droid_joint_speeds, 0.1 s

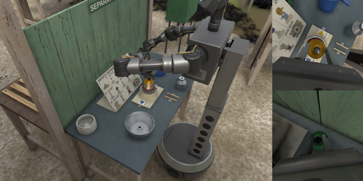R joints 65 11 -105 46 -24 -2 -96, 703 -87 40, 44 38 -82, 65 -76 0, 32. L joints 83 31 -108 126 -49 -23 -80, 402 85 191, 10 -41 -91, -97 -26 1, 54. Torso joints 838. Base. Camera -134 1179 1194, 37 -62 -69, -86 -52 0

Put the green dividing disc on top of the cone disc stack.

[0.06, 0.09, 0.02, 0.22, -0.05, -0.10, 0.05, 1.00, 0.07, 0.04, 0.01, 0.08, -0.04, 0.01, 0.11, 0.51, 0.001, 0.000, 0.000, 0.00]
